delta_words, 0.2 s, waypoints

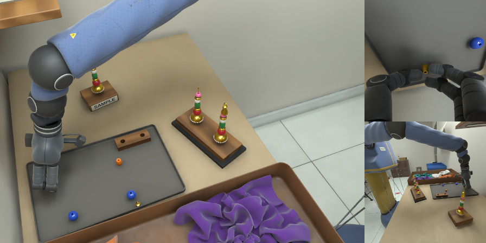R -343 786 495, -23 96 -14, 14 -11 -98, 7, tips 0 -17 158, 15 16 160, -15 10 159. Base. Camera 820, 1 75 66, 100 -1 0

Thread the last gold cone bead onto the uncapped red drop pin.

R right 40 up 11 away 11 ccw 1 close 3t500501499i500498499m500500500 B500500500
